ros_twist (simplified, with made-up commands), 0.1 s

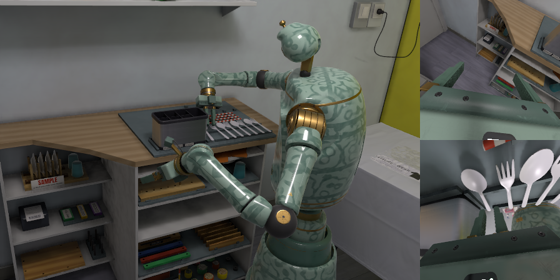R 441 -244 68, -22 61 -76, -87 -47 -12, 19. L 534 298 93, 71 -41 -57, -49 -87 1, 110. Base. Camera 228 1472 782, 11 -90 -42, -99 -15 7

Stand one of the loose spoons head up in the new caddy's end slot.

right_twist: {linear: {x: 0.027, y: 0.025, z: -0.075}, angular: {x: -0.06, y: 0.10, z: 0.01}}
right_gripper: {position: 0.019}
left_twist: {linear: {x: 0.000, y: 0.000, z: 0.000}, angular: {x: 0.00, y: 0.00, z: 0.00}}
left_gripper: {position: 0.110}
cmd_vel: {linear: {x: 0.000, y: 0.000}, angular: {z: 0.00}}
